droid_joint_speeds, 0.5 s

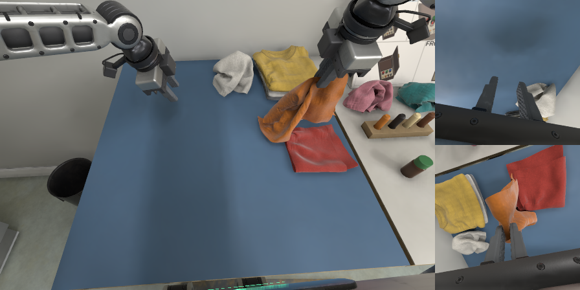R joints 101 60 -100 110 84 -79 -38, 467 -261 255, 25 0 -97, -97 1 -25, 11. L joints 91 27 -106 81 91 -53 -43, 559 71 170, 26 -28 -93, 95 -10 30, 33. Torso joints 443. Base. Head -5 55. Camera 112 -6 545, 57 -5 -82, -9 -100 0

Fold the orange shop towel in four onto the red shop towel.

[0.10, -0.28, 0.12, -0.23, 0.28, -0.25, 0.02, 0.95, 0.00, 0.00, 0.00, 0.00, 0.00, 0.00, 0.00, 0.70, 0.001, 0.000, 0.000, 0.000, 0.00, 0.00]
